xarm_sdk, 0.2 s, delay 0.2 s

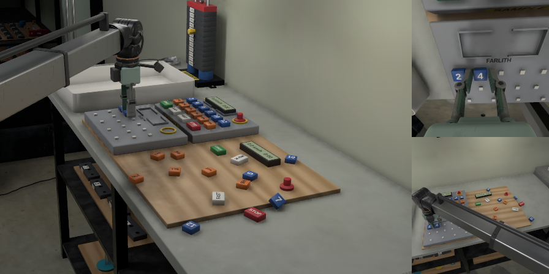R 745 668 57, 0 0 -100, -4 -100 0, 34. Base. Camera 169 -889 618, 44 82 -36, 89 -46 3
arm.set_servo_cartesian([745.1, 667.8, 57.4, -179.8, -0.1, -2.1])
arm.set_gripper_position(304)
base.move(0.0, 0.0, 0.0)

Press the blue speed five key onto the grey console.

arm.set_servo_cartesian([751.7, 644.3, 86.5, -179.8, 0.0, -1.1])
arm.set_gripper_position(383)
base.move(0.0, -0.2, 0.0)
